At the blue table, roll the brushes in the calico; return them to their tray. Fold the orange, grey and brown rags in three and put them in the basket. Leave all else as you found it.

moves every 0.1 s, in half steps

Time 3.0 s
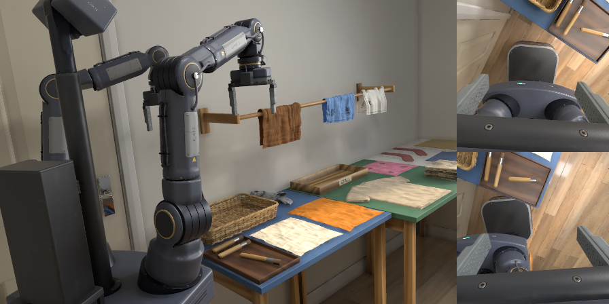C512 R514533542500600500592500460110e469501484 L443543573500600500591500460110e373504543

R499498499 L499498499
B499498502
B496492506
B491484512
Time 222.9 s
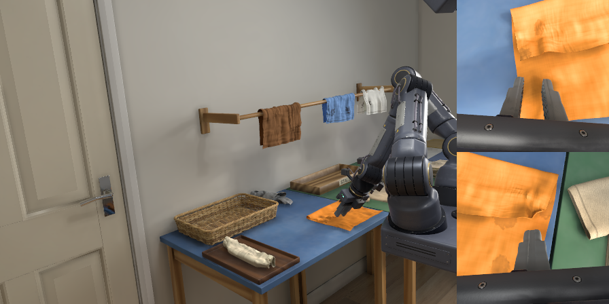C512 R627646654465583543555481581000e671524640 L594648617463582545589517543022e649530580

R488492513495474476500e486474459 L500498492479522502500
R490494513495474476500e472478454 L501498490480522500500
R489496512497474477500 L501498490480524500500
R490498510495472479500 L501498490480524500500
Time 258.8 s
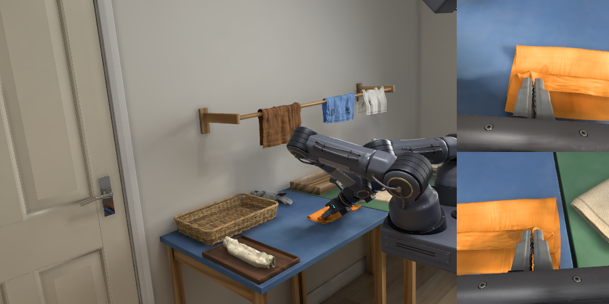C512 R617654662454569556577500564002e615577567 L583654633453568556577500564002e556564575

R499492501478500485500 L497492503478500482500
R499492501477500481500 L500492503477500481500
R500490503474500478500 L499490504473500479500
R499490501473500477500 L499490504471500478500
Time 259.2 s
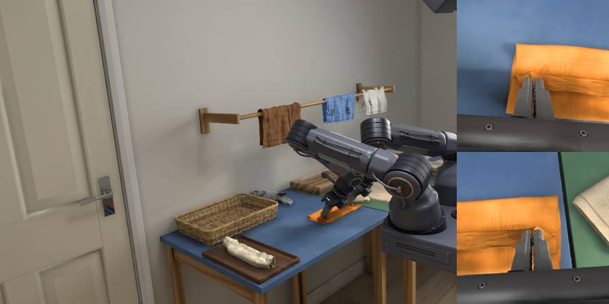C512 R616653663464583543577500564002e617559577 L583653634463583543577501564002e555557570

R499490501471500478500 L499492504473500477500
R499492501473500477500 L500492503473500477500
R499494504474500478500 L500496503474500478500
R499496504473498477500 L499498504474500478500
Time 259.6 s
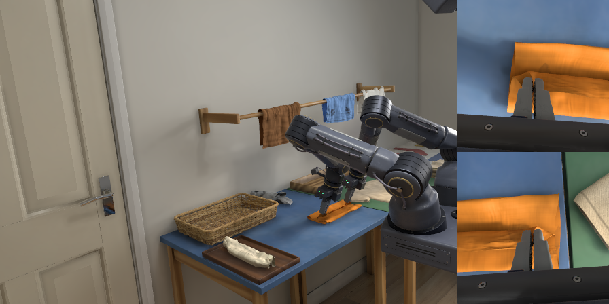C512 R615651664478594526577500564002e622545589 L582651635478594526577500564002e554554567

R499498504473500477500 L497500506473500477500
R500500503473500477500 L499498507473500477500
R500500503473500477500 L499498504471500478500
R500498506471500478500e487540540 L499498504471502478500
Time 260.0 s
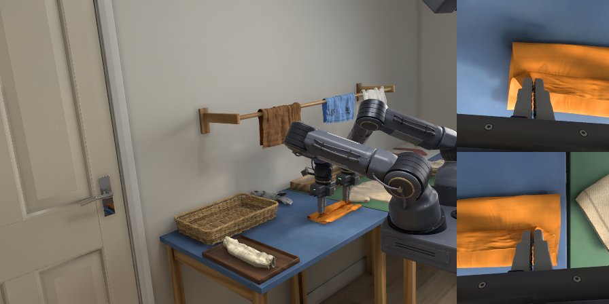C512 R615651665494600507577500564002e620550595 L581651636494600506576500564002e553559569

R497498506470500477500 L497498506471502478500
R497498506473500477500 L496498507474500478500
R497498506474500478500 L497498506474500478500
R496500504473500479500 L497498506474500478500e513550535
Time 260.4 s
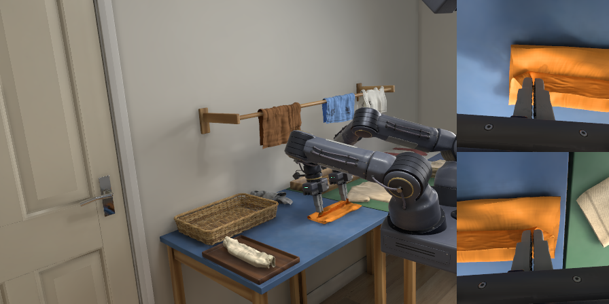C512 R614651666512598487577499564002e619558605 L580651638511598487577500564002e554567574

R496504504473500479500 L499500507473500479500
R497504506473500479500 L497504506473500479500
R497504506473500479500 L497506503473500479500
R499504504477500481500 L496506504477500481500
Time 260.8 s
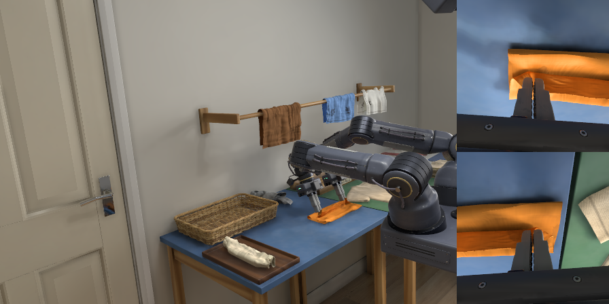C512 R613652668527591468577500564002e620567618 L579652639527591468577500564002e559578582

R497506503481500485500 L499504504481500485500
R499504501484500488500 L499502501484500488500
hold
L501500499
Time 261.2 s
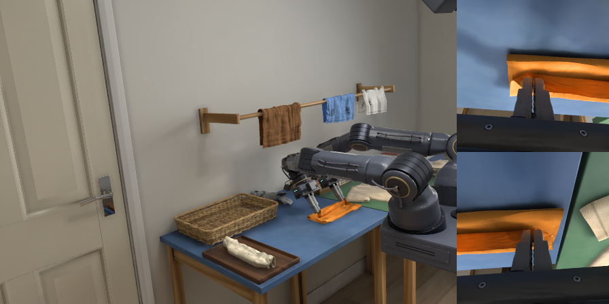C512 R612653668535584458577500564002e622574626 L579652640535584458577500564002e565584588

R500498497500500500500
hold
hold
R503498500
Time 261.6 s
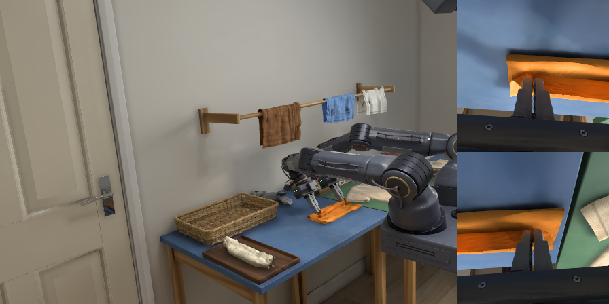C512 R612653668535584458577500564002e622574626 L579653640535584458577500564002e565584588

hold
R500500500 L499500501
R497502503 L496502504
R496504504 L496504504
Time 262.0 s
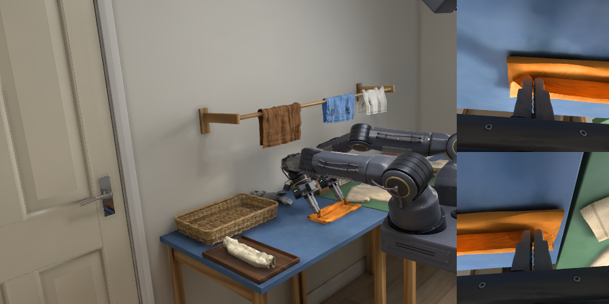C512 R612653669535584458577500564002e622575627 L578653641535584458577500564002e566585589

R497504506 L496502504
R496502504 L496502504
R497500503 L496502504
R499500501
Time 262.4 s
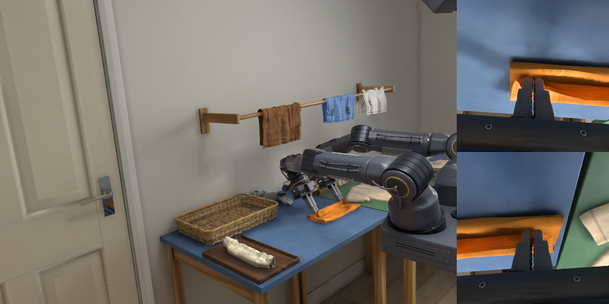C512 R611654670535584458577500564002e623576629 L577654642535584458577500564002e568586591

hold
L501498499500500500500
hold
hold
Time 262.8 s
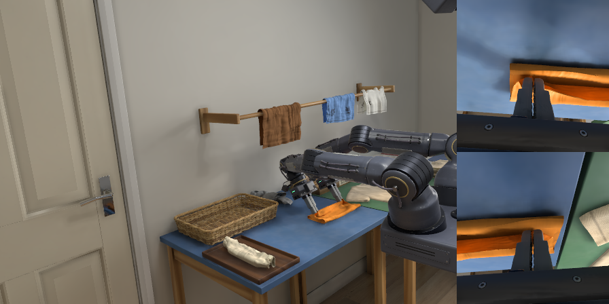C512 R611654670535584458577500564002e623577629 L577654642535584458577500564002e569587591

hold
hold
L501498496
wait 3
R501498499500500500538 L501498499500500500538
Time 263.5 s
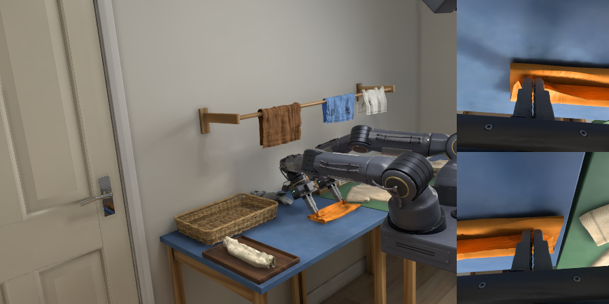C512 R611654670535584458577500564002e623577629 L577654642535584458577500564002e569586591

hold
hold
hold
hold
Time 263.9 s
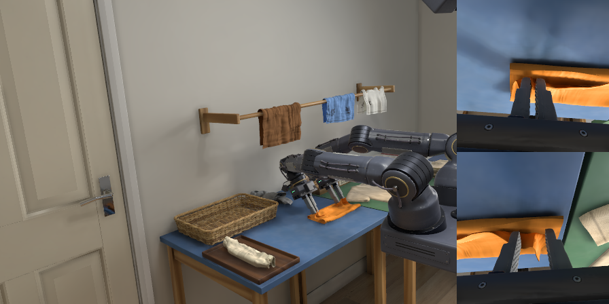C512 R611654670535584458577500564038e623577629 L577654642535584458577500564013e569587591

hold
hold
hold
R500498500
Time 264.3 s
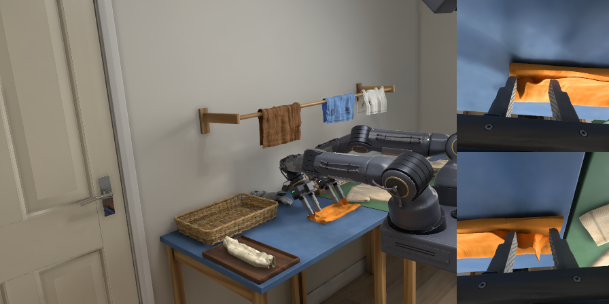C512 R611654670535584458577500564040e623577629 L577654642535584458577500564040e569587591

hold
R500498500501500501500 L500500497
R499500501503500503500 L500500500503500503500
R493498507506500506500 L494500506506500506500
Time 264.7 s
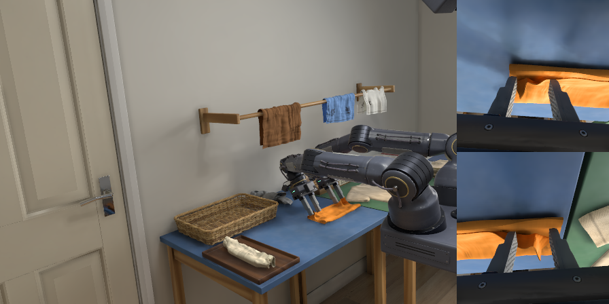C512 R610654671534585459577500564040e623576629 L577654642534585459577500564040e569586591

R489498514510500510500e496502493 L486498514511500508500
R485496519516500512500e494490486 L482498519516500512500
R485496522520500514500e494480483 L482496519520500517500
R486490520522500518500e494466478 L485490516522500518500
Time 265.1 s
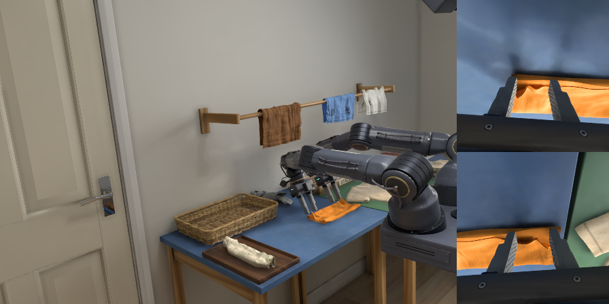C512 R607654675526592469577500564040e622574626 L573654646525592469577500564040e566582589

R492486511522500518500e489464465 L490484510522500518500
R497478506520500517500 L494478506520500517500
R497472506520500517500 L496472502520500517500e472462468
R499470507519500515500 L497470503519500515500
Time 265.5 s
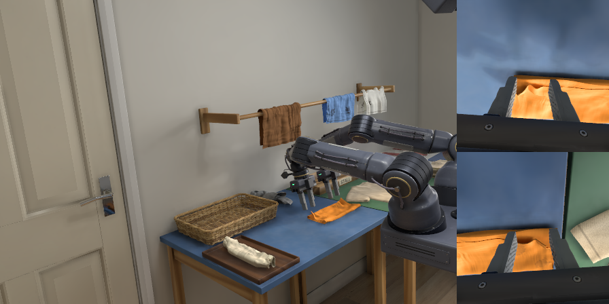C512 R606649677514598483577500564040e620565618 L571649648514598483577500564040e560574583

R499474504516500512500 L496474502516500512500
R499482501511500508500 L497482503511500508500
R500490500
L501498499
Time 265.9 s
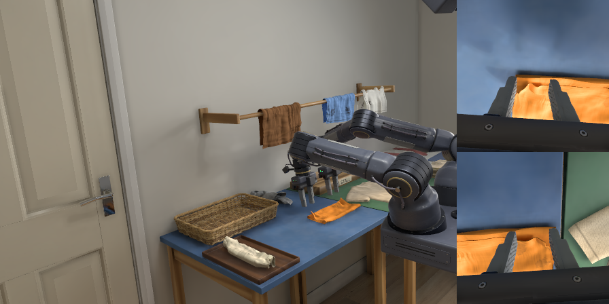C512 R605646678509599489577500564040e620559613 L571646648509599490577500564040e558569579

hold
hold
R515500484504500504500 L514500483503500503503
R526502470507500507500 L525502468507500507500
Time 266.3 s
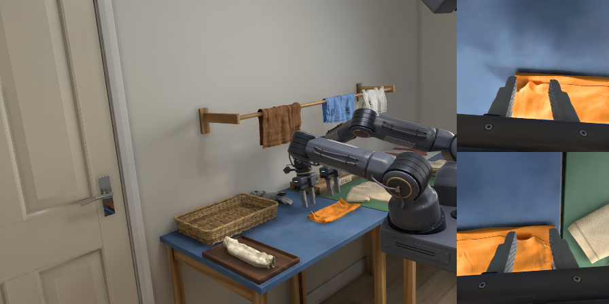C512 R607647676507599491577500564040e620558612 L572647646508599491577500564040e557568578

R533502457510500510500 L530502457510500510500
R534506458511500508500e498474451 L532506455511500508500
R532514464510500507500e496484458 L529512461510500507503
R528520471507500504500e497494472 L526518467507500504500
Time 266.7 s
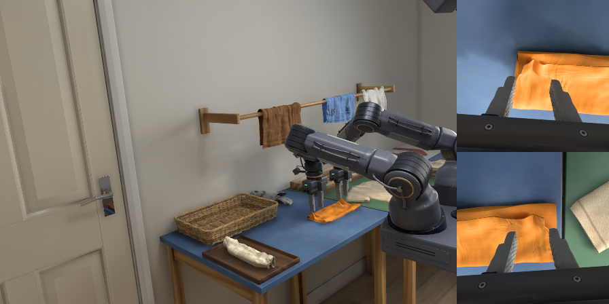C512 R613649668502600498577500564040e620552602 L578649638501600498577500564043e554561571

R522526477504500504500e498500484 L519524474504500504500
R517526483503500503500 L515526481503500503500
R513518490 L508518489
L504506496
